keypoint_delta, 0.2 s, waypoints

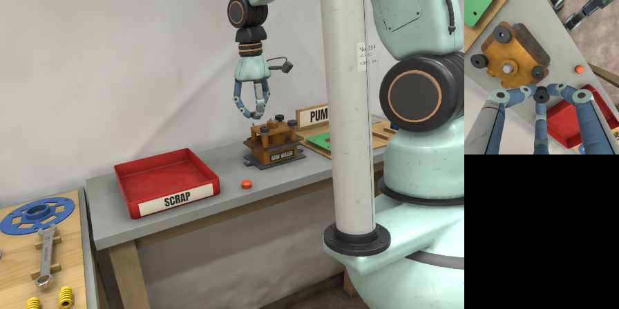R 39 257 901, 1 100 -1, -72 0 -69, 19, tips 0 -17 147, 15 8 146, -16 8 147. Base. Camera 408, -3 38 92, 100 9 0

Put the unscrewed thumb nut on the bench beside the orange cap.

R502500479494500481505500519t500520489i479486486m522486486 B500500500
